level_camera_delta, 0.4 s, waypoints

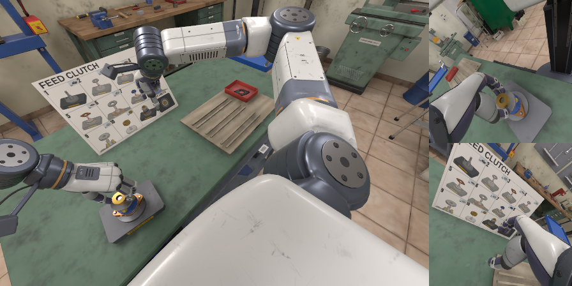R -222 355 473, 0 100 0, -62 0 79, 69, tips 15 5 124, 24 89 126, 6 89 125, -10 40 66, -22 39 60. L -258 437 158, -1 100 -1, -96 -1 -28, 36, tips 14 -20 125, 24 -70 126, 7 -71 125, -10 -43 56, -22 -42 50. Base. Camera 549, 0 78 62, 100 0 0

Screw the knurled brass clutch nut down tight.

R500500500500500500501t500499500i500501500m500501500r500500500l501500499 L501499501501395500506t501501500i500494499m500496500r500503506l501503506 B500500500
